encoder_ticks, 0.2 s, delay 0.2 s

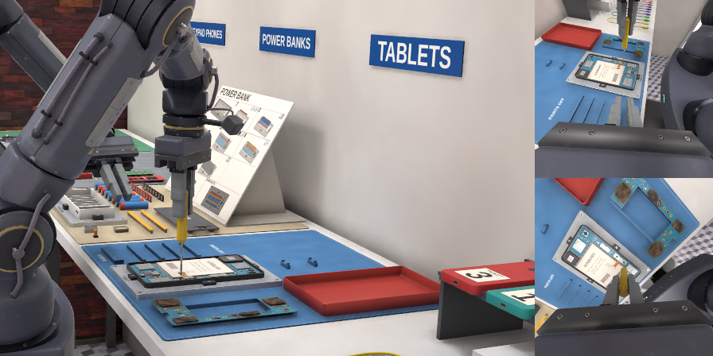R joints -7 29 41 105 -34 72 -73, 361 -21 988, 0 0 -100, -70 -71 0, 15. L joints 8 2 -20 128 36 63 50, 315 187 973, 15 -77 -63, -98 -18 -1, 9. Torso joints 471. Base. Camera -86 -1355 1301, 40 90 -18, 92 -40 4
1974,2376,2512,3240,1666,2868,1214,15,2140,2067,1824,3505,2458,2761,2619,9,471,0,0,2048

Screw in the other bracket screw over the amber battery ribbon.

2008,2394,2561,3242,1641,2880,1098,0,2140,2065,1825,3505,2458,2762,2621,10,470,0,0,2048
